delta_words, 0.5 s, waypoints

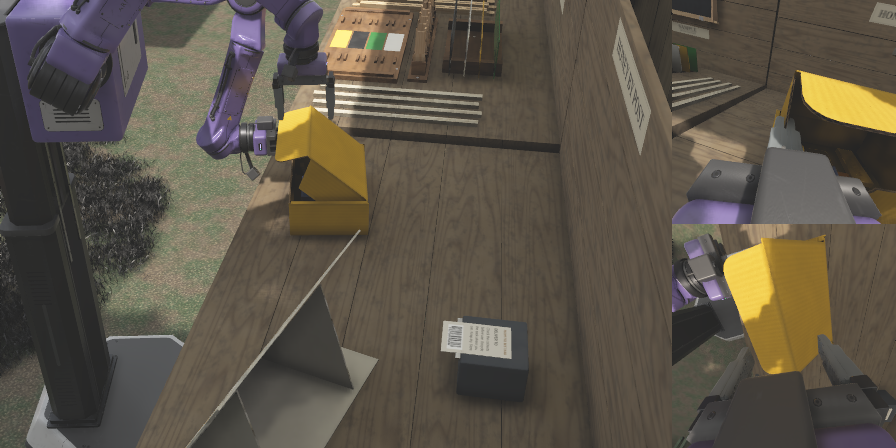R -60 771 1537, 5 100 4, 100 -4 -5, 92. L -60 899 1674, 100 -3 3, 3 -3 -100, 2. Base. Camera 1011, 0 56 83, 100 0 0

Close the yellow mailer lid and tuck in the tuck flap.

R left 13 down 3 away 60 tipnear 2 ccw 3 tipleft 2 L right 0 tipaway 0 close 2 B500500500
